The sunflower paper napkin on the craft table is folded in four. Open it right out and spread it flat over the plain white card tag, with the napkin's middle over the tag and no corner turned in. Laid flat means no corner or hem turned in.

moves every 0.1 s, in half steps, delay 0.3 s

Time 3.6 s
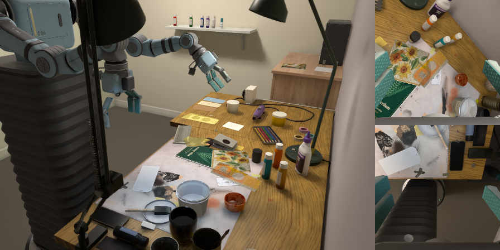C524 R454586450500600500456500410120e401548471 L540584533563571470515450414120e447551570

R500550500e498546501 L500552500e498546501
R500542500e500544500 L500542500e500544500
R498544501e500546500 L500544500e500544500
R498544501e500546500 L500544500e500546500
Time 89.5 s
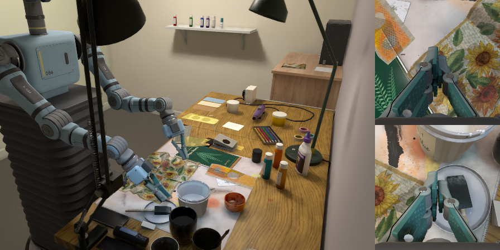C524 R483658452566574487493488401000e389604480 L500651508539579452410522462000e425610564

R501490473497500497500
R500496471496502495500
R500500469496502495500
R501500466496500495500
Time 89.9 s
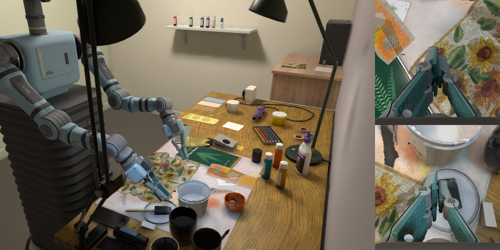C524 R483654448566574486493488401000e389604478 L500651508539579452410522462000e425610564

R499500467495500495500
R498498471
R498498480497502497500
R499500490
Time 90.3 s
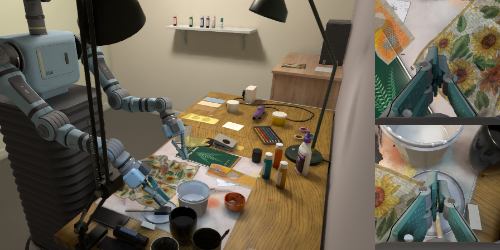C524 R483654441569571484492485401000e389603474 L500651508539579452410522462000e425610564

hold
hold
hold
hold
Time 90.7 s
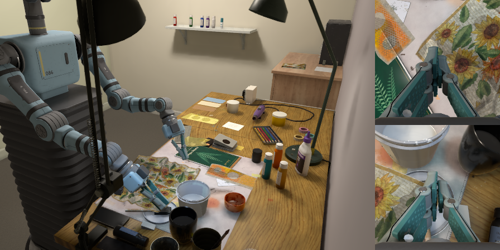C524 R483654438570569482491484402000e389602472 L500651508539579452410522462000e425610564

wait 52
L487500497501502502500
L471500494499506502500
L449498487497510505500
L427500483496514509500
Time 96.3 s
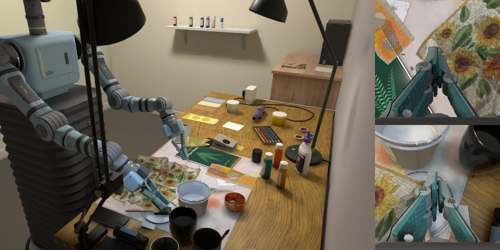C524 R483654438570569482491484402000e389602472 L500651508539579452410522462000e425610564

L411500477497518511500
L406500476495520512500
L404502475492524515500
L409502478489526520500
